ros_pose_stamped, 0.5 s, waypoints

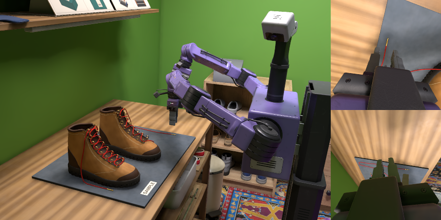R 555 -356 192, 29 18 -94, -94 -11 -31, 14. L 496 -162 81, 0 0 -100, -7 100 0, 29. Base. Camera 58 1267 671, 30 -89 -34, -94 -33 4
right_pose: {position: {x: 0.5554, y: -0.3560, z: 0.1924}, orientation: {x: -0.743, y: 0.646, z: -0.050, w: 0.165}}
right_gripper: {position: 0.0141}
left_pose: {position: {x: 0.4962, y: -0.1621, z: 0.0806}, orientation: {x: -0.034, y: 0.999, z: 0.002, w: 0.001}}
left_gripper: {position: 0.0291}
base: {forward: 0.0000, left: 0.0000, turn_left: 0.000}

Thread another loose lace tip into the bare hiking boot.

right_pose: {position: {x: 0.5558, y: -0.3556, z: 0.1922}, orientation: {x: -0.743, y: 0.646, z: -0.050, w: 0.165}}
left_pose: {position: {x: 0.5095, y: -0.1600, z: 0.0236}, orientation: {x: -0.026, y: 1.000, z: -0.002, w: 0.001}}
left_gripper: {position: 0.0224}
